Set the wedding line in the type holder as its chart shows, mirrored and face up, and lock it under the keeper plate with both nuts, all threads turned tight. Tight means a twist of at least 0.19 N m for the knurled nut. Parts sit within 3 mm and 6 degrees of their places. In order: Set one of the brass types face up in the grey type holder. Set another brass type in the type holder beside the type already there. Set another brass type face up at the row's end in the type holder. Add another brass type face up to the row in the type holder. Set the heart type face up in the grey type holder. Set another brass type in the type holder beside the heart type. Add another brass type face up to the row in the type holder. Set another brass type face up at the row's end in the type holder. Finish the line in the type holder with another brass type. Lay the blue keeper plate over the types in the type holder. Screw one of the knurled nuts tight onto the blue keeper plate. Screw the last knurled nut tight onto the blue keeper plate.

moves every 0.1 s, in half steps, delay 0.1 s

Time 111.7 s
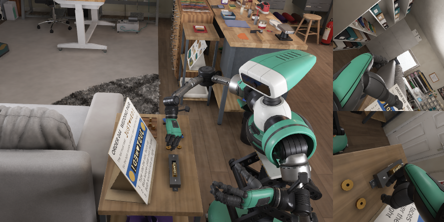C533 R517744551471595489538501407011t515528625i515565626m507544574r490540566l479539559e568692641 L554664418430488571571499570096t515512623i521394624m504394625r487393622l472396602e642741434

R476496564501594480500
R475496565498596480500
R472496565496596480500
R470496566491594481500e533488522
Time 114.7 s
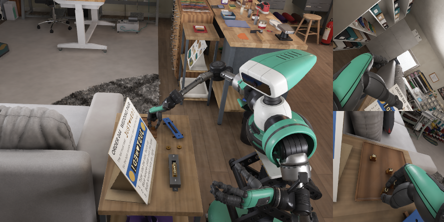C533 R497751600492598483410500543009t515530625i515563626m507544574r490540566l479539559e586690655 L554664418430488571571499570096t515512623i521394624m504394625r487393622l472396602e642740435

R500500500t500506500i501493500
Rt500503499i500496499
Rt501506498i501494498m500500498r500500498l500500498
Rm500500497r500500497
R502496499l501500497
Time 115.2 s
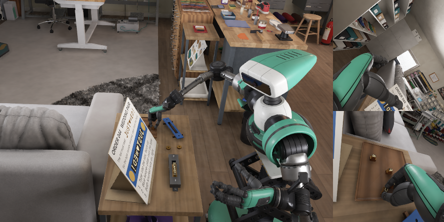C533 R497751600492598483410500543003t515533625i516559626m507544574r490540566l479539559e586690655 L554664418430488571571499570096t515512623i521394624m504394625r487393622l472396602e642740435

R502488499t500505498m500500497r500500497
R500472500
R500460500m500500497r499501498l500501499
R500460497
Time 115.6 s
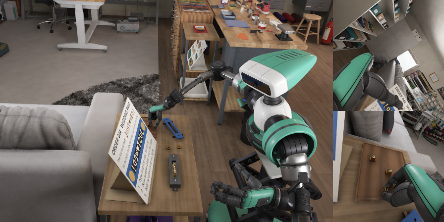C533 R497748600492598483410500543003t515533624i516558626m507544570r491540562l479539556e586689655 L554664418430488571571499570096t515512623i521394624m504394625r487393622l472396602e642740435

R505468490499498498500
R516480470499494498500
R529490445497490497500
R544496416496484495500e478496487
